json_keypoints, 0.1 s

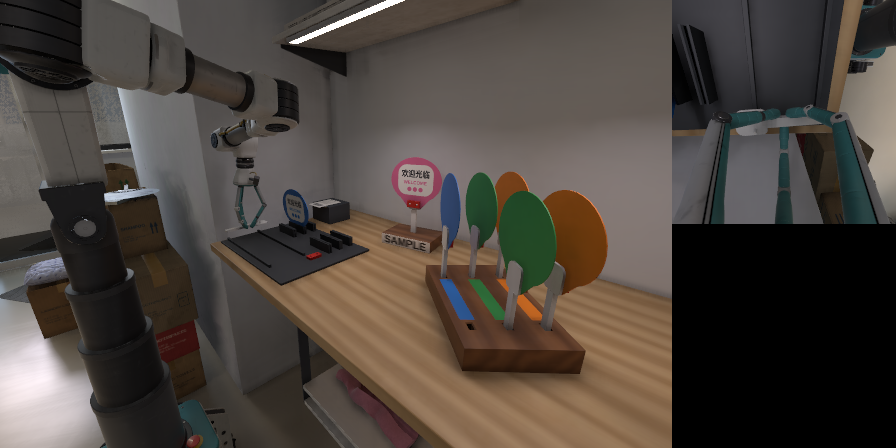R 443 222 874, -8 1 -100, -86 51 8, 15, tips 0 -13 198, 11 4 198, -15 9 199. Base. Camera 5 -786 1209, 61 73 -31, 76 -65 -4
{"arm": {"points": [452.4, 220.7, 993.9, 457.6, 212.8, 873.0, 427.4, 230.8, 875.6], "thumb": [0.0, -13.3, 197.9], "index": [10.7, 3.8, 197.7], "middle": [-15.0, 9.0, 199.3]}, "base": [0.0, 0.0, 0.000]}

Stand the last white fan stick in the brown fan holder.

{"arm": {"points": [452.6, 220.8, 996.7, 451.5, 216.2, 876.3, 433.3, 227.1, 877.9], "thumb": [-0.5, -14.3, 198.4], "index": [9.7, 9.4, 198.2], "middle": [-8.5, 3.5, 196.8]}}
